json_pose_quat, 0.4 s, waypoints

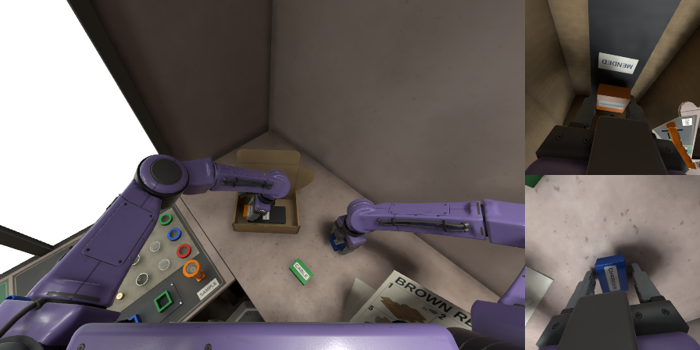R 376 -284 22, 0 0 -100, 96 26 0, 67. L 488 43 41, 1 42 -91, -100 4 1, 51. Base. Head 0 52. Camera 126 0 735, 62 0 -79, 0 -100 0
{"right": {"position": [0.376, -0.284, 0.022], "rotation": [0.000, -0.607, -0.794, 0.002], "gripper": 0.067}, "left": {"position": [0.488, 0.043, 0.041], "rotation": [0.152, -0.675, 0.706, 0.152], "gripper": 0.051}, "base": [0.000, 0.000, 0.000], "head": [0.001, 0.907]}

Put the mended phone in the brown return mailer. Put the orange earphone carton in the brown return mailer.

{"right": {"position": [0.375, -0.283, 0.016], "rotation": [-0.001, -0.607, -0.795, 0.001]}, "left": {"position": [0.487, 0.043, 0.034], "rotation": [0.155, -0.675, 0.705, 0.149], "gripper": 0.048}, "base": [0.000, 0.000, 0.001]}
